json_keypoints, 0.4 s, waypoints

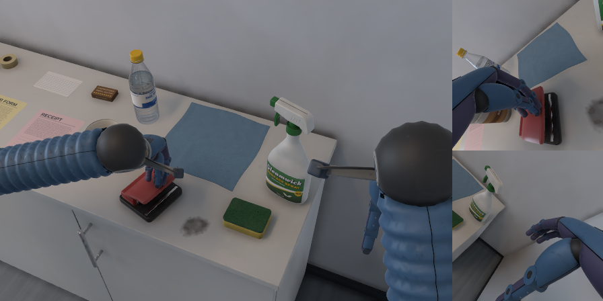R 594 -427 338, 0 0 -100, 100 0 0, 116, tips 15 -27 139, 23 111 142, 6 111 142, -11 111 137. L 673 17 89, 0 0 -100, -97 -26 0, 0, tips 14 -38 143, 23 -44 141, 6 -45 142, -10 -46 138. Camera 137 -399 917, 61 28 -74, 41 -91 -2
{"right": {"points": [593.9, -426.9, 458.1, 525.5, -426.8, 338.2, 661.7, -426.8, 337.9], "thumb": [15.0, -27.0, 138.7], "index": [23.1, 110.7, 142.2], "middle": [6.1, 110.9, 142.1], "ring": [-10.6, 111.5, 137.5]}, "left": {"points": [673.5, 17.6, 209.4, 663.7, 14.7, 89.4, 683.0, 19.9, 89.4], "thumb": [13.8, -38.4, 143.1], "index": [23.0, -43.5, 141.2], "middle": [6.3, -45.1, 141.6], "ring": [-10.2, -45.9, 137.6]}}

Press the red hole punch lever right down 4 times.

{"right": {"points": [592.4, -428.2, 458.1, 524.2, -428.1, 338.1, 660.4, -428.1, 338.0]}, "left": {"points": [672.2, 15.7, 191.3, 662.6, 13.0, 71.3, 681.9, 18.2, 71.3], "thumb": [17.1, -65.5, 138.5], "index": [19.4, -30.6, 135.1], "middle": [5.5, -38.3, 138.8], "ring": [-10.2, -45.2, 137.5]}}
